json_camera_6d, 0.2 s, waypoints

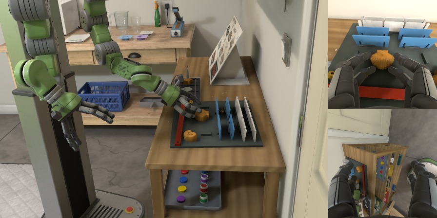R -223 71 1096, 65 70 30, -76 59 27, 126, tips 18 -74 147, 18 74 147, -18 74 147, -18 -74 147. L 126 2 1375, 84 51 19, -7 44 -89, 49, tips 18 33 147, 18 -32 147, -18 -24 144, -18 23 144. Base. Camera 640, -6 -90 -42
{"right": {"position": [-0.223, 0.071, 1.096], "rotation": [-0.006, 0.403, -0.915, -0.760, 0.593, 0.266], "gripper": 0.126, "thumb": [0.018, -0.074, 0.147], "index": [0.018, 0.074, 0.147], "middle": [-0.018, 0.074, 0.147], "ring": [-0.018, -0.074, 0.147]}, "left": {"position": [0.126, 0.002, 1.375], "rotation": [0.540, -0.737, -0.406, -0.070, 0.442, -0.894], "gripper": 0.049, "thumb": [0.018, 0.033, 0.147], "index": [0.018, -0.032, 0.147], "middle": [-0.018, -0.024, 0.144], "ring": [-0.018, 0.023, 0.144]}, "base": [0.000, 0.000, 0.000]}

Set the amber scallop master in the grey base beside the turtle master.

{"right": {"position": [-0.223, 0.070, 1.096], "rotation": [-0.006, 0.403, -0.915, -0.761, 0.592, 0.266], "gripper": 0.126, "thumb": [0.018, -0.074, 0.147], "index": [0.018, 0.074, 0.147], "middle": [-0.018, 0.074, 0.147], "ring": [-0.018, -0.074, 0.147]}, "left": {"position": [0.121, 0.008, 1.379], "rotation": [0.483, -0.769, -0.419, -0.068, 0.444, -0.893], "gripper": 0.050, "thumb": [0.018, 0.033, 0.147], "index": [0.018, -0.033, 0.147], "middle": [-0.018, -0.019, 0.143], "ring": [-0.018, 0.018, 0.143]}, "base": [0.000, 0.000, 0.000]}
